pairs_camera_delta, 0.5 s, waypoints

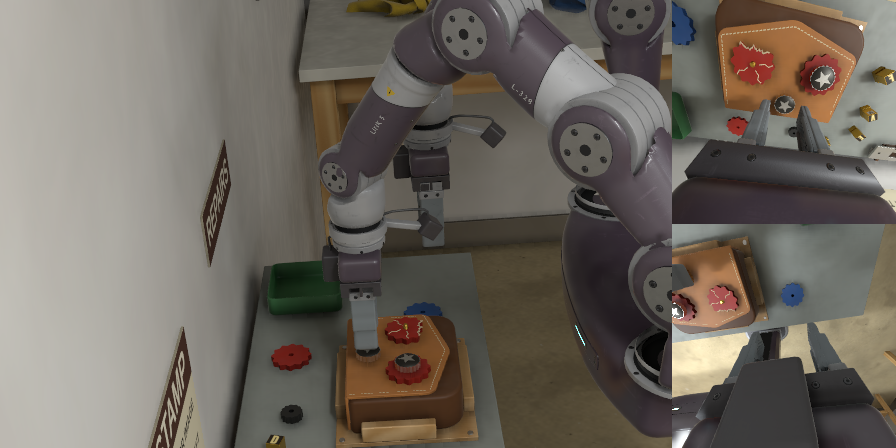R 129 1 1519, 8 89 45, 0 -46 89, 64. L 38 132 1410, 8 89 45, -4 45 -89, 39. Base. Camera 857, -9 -89 -45

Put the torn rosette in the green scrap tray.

R: position x=+0 y=+0 z=+0 rotation rx=-0.1 ry=+0.0 rz=+0.1 | L: position x=+2 y=+24 z=+12 rotation rx=+0.0 ry=+0.1 rz=+0.2 | base forward=+0 left=+0 turn_left=+0.0
